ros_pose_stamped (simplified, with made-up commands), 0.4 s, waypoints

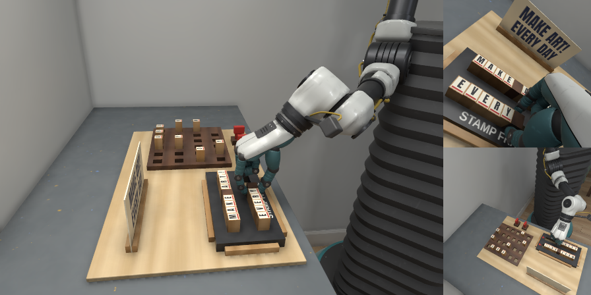R 530 -269 47, 3 -3 -100, 70 -72 4, 7, tips 15 32 124, 15 62 125, 7 45 63, -10 42 56, -22 42 51. Base. Camera 968 -13 387, -71 -54 -45, -62 79 3
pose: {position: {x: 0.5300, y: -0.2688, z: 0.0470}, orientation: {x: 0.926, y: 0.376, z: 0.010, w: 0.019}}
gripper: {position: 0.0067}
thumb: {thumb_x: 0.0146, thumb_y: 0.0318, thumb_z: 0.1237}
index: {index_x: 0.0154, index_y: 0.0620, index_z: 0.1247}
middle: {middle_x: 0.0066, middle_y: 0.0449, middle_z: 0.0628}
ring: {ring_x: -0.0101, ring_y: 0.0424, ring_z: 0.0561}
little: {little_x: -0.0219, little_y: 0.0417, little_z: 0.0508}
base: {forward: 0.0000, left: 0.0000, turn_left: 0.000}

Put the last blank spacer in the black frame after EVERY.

pose: {position: {x: 0.5308, y: -0.2684, z: 0.0471}, orientation: {x: 0.926, y: 0.376, z: 0.011, w: 0.019}}
gripper: {position: 0.0117}
thumb: {thumb_x: 0.0142, thumb_y: 0.0278, thumb_z: 0.1237}
index: {index_x: 0.0153, index_y: 0.0659, index_z: 0.1248}
middle: {middle_x: 0.0066, middle_y: 0.0449, middle_z: 0.0631}
ring: {ring_x: -0.0102, ring_y: 0.0426, ring_z: 0.0560}
little: {little_x: -0.0215, little_y: 0.0417, little_z: 0.0507}
base: {forward: 0.0000, left: 0.0001, turn_left: 0.001}
